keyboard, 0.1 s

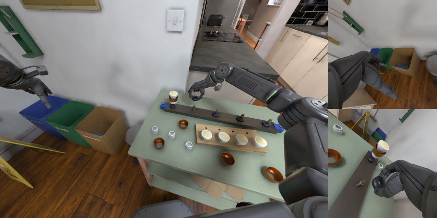R 181 394 495, 1 100 1, -89 0 46, 29, tips 12 17 104, 20 60 106, 6 59 105, -8 34 48, -18 34 44. L -447 269 329, 0 100 0, 61 0 -80, 81, tips 13 10 103, 18 -89 104, 3 -90 105, -11 -90 102, -24 -88 86. Base. Head -9 44. Camera 491, 0 70 71, 100 0 0

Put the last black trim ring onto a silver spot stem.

R> f5 s6 q1 x15
